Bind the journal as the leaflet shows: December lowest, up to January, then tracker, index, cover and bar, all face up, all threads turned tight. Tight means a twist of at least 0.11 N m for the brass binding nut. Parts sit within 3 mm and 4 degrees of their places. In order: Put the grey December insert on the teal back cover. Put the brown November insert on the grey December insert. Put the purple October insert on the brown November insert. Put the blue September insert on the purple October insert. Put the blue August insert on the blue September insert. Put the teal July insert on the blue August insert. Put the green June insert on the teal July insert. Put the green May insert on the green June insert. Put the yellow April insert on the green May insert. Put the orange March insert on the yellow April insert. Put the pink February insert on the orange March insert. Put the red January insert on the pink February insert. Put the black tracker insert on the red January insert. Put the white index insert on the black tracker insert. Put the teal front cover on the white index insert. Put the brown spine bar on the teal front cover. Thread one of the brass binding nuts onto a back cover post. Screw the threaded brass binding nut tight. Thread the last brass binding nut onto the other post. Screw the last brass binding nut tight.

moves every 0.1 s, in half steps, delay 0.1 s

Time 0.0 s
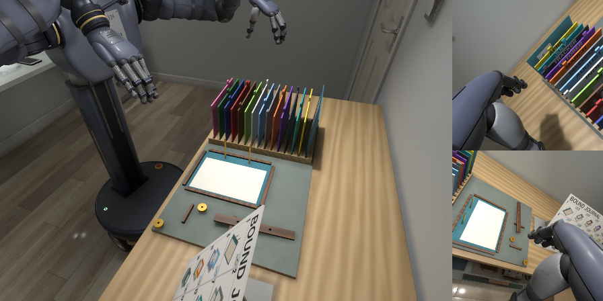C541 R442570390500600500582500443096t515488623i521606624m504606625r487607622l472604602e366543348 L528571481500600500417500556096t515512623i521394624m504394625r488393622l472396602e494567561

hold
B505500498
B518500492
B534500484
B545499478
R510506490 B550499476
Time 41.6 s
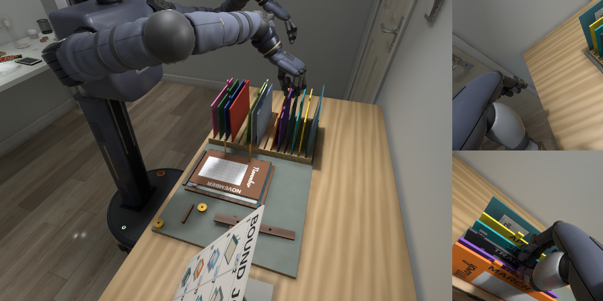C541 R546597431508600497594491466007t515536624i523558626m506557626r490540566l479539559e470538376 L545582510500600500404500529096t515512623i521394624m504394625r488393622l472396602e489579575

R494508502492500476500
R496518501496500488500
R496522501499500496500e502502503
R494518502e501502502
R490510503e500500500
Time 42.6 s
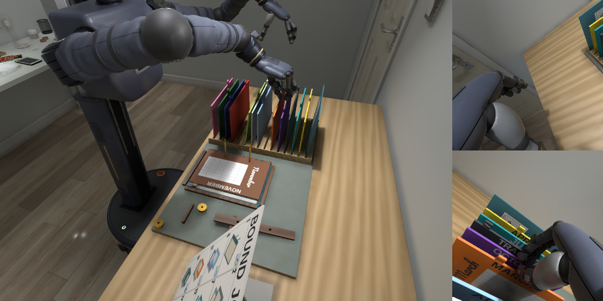C541 R541600432523597492591476467005t515537624i523558626m506557626r490540566l479539559e470537375 L545582510500600500404500529096t515512623i521394624m504394625r488393622l472396602e489578575

R514484495506500518500t500498501
R523484490509500528500t500501500
R523488490511500527500
R519492495509500521500
R510496497504500512500
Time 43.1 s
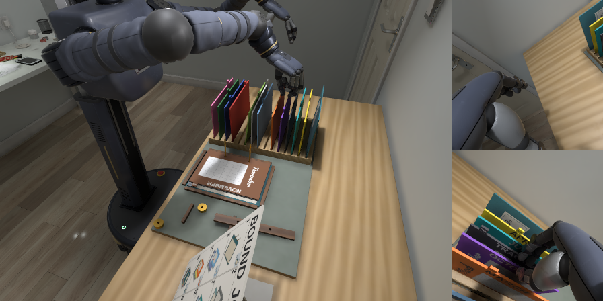C541 R544597431503600499594496466008t515535625i523558626m506557626r490540566l479539559e470537376 L545582510500600500404500529096t515512623i521394624m504394625r488393622l472396602e489578575

hold
hold
R499500498502500499500
hold
R500504500
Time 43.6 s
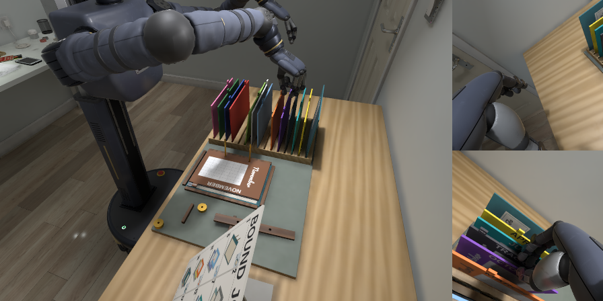C541 R545596431500600500594500466007t515535625i523558626m506557626r490540566l479539559e470538376 L545582510500600500404500529096t515512623i521394624m504394625r488393622l472396602e489578575

R500512500
R500518500
R500520500
R500518500
R499514498e500500500
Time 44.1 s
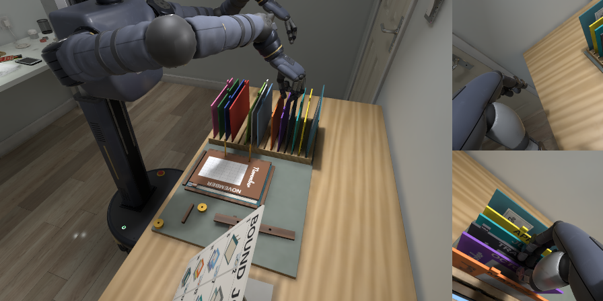C541 R545600431500600500594500466007t515535625i523558626m506557626r490540566l479539559e471540376 L545582510500600500404500529096t515512623i521394624m504394625r488393622l472396602e489578575

R503510498
R510508497
R512506496
R509502496
R500498500
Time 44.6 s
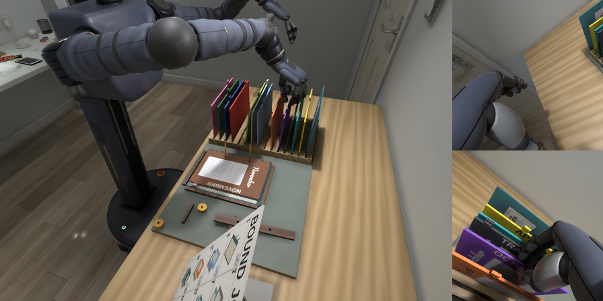C541 R546603430500600500594500466007t515535625i523558626m506557626r490540566l479539559e471541377 L545582510500600500404500529096t515512623i521394624m504394625r488393622l472396602e489578575

R488498504
R484500505
R491506502
R498510501
R500512500
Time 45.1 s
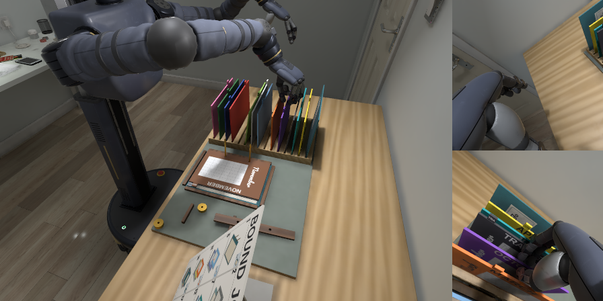C541 R545603431500600500594500466007t515535625i523558626m506557626r490540566l479539559e471541376 L545582510500600500404500529096t515512623i521394624m504394625r488393622l472396602e489578575

R500508500
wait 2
Rm501501500
Rt500505500i500495500m500495500
Rt500506500i500494500
Rt500506500i500493500m500494500
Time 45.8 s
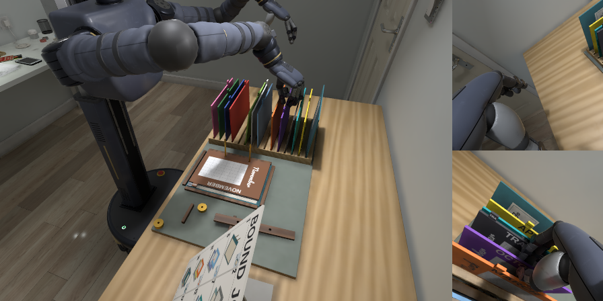C541 R545605431500600500594500466006t515536625i523557626m506557626r490540566l479539559e471542376 L545582510500600500404500529096t515512623i521394624m504394625r488393622l472396602e489578575

Rt501507498i499496498m500496498
Rt502521491i498490495m499491494r500500497l500501498
Rt504533482i496485492m499485490l501500497
Rt505535480i496483491m499483489r500500497l501501497
Ri496482492m500483490r500500497l501501497
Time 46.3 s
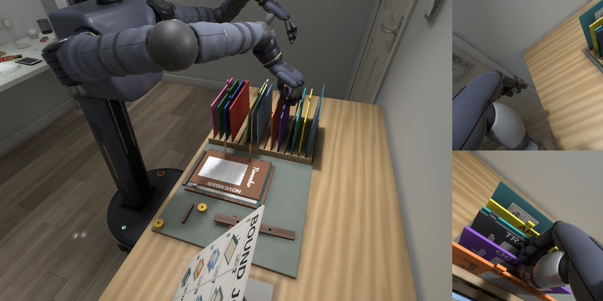C541 R545605431500600500594500466000t514540624i523553625m505553625r490540564l479539558e471542376 L545582510500600500404500529096t515512623i521394624m504394625r488393622l472396602e489578575

Rt506534482
Rr500500497l500500498
Rr500500497l500500498
Rl502498502
Rl502498503
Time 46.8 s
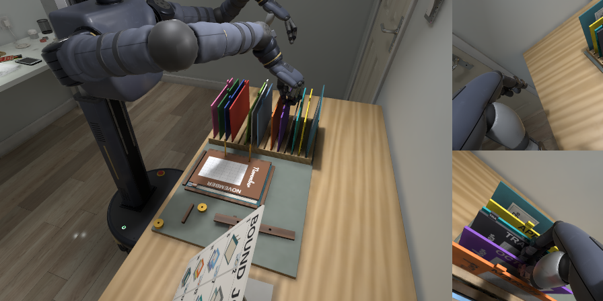C541 R545605431500600500594500466000t515540624i523553626m507553625r491540559l479540554e471542376 L545582510500600500404500529096t515512623i521394624m504394625r488393622l472396602e489578575

hold
Rl501498503
hold
Rl502498503
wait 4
R500492500
R500480500
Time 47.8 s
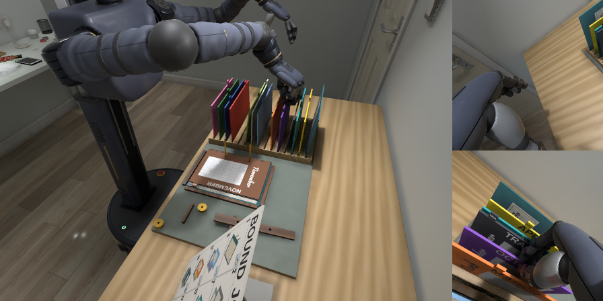C541 R545605431500600500594500466000t515540624i523553626m507553625r491540559l481535559e471542376 L545582510500600500404500529096t515512623i521394624m504394625r488393622l472396602e489578575

R499462498
R497444500e490470500
R499422498e488458504
R498404501e486456505
R498394501e486454508
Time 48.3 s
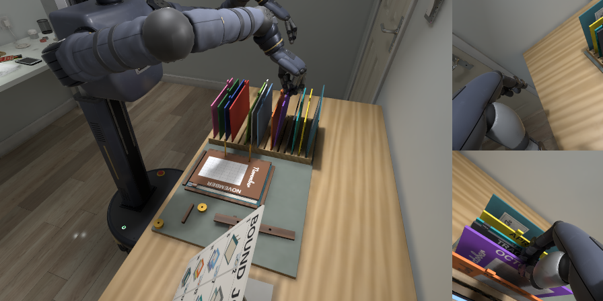C541 R545593431500600500594500466000t515540624i523553626m507553625r491540559l481535559e470536376 L545582510500600500404500529096t515512623i521394624m504394625r488393622l472396602e489579575

R500390500e484454512
R500390500e484454515
R498396497e485458516
R492414489501504504500
R483436478504510509500
